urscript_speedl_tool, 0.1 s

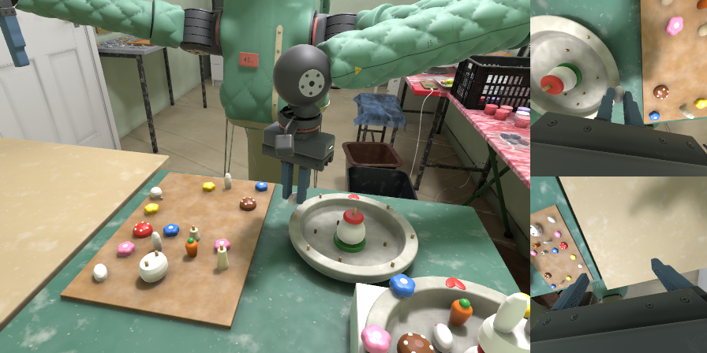R -449 110 562, 0 100 0, -97 0 25, 110. L 56 329 492, 0 100 0, -85 0 53, 18. Camera 406, 0 51 86, 100 -1 0

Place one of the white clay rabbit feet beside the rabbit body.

speedl(in_tool([0.001, -0.003, 0.000, 0.00, 0.00, 0.00]), a=5) # right
rq_move(0) # right
speedl(in_tool([-0.102, -0.196, 0.035, -0.04, 0.04, -0.54]), a=5) # left
rq_move(228) # left
